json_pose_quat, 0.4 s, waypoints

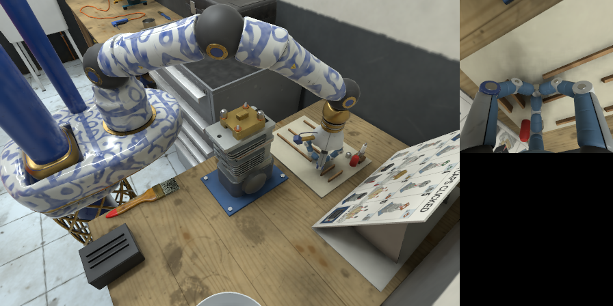R 489 -402 16, 0 1 -100, 82 57 0, 10, tips 0 -13 131, 12 7 131, -11 6 132. Base. Camera -11 -678 622, 36 58 -73, 82 -57 -4
{"arm": {"position": [0.489, -0.402, 0.016], "rotation": [0.002, -0.466, -0.885, -0.003], "gripper": 0.010, "thumb": [0.000, -0.013, 0.131], "index": [0.012, 0.007, 0.131], "middle": [-0.011, 0.006, 0.132]}, "base": [0.000, 0.000, 0.000]}

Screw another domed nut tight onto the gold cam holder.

{"arm": {"position": [0.436, -0.369, 0.162], "rotation": [0.003, -0.299, -0.954, -0.007], "gripper": 0.000, "thumb": [0.000, -0.008, 0.128], "index": [0.005, 0.003, 0.126], "middle": [-0.004, 0.003, 0.127]}}
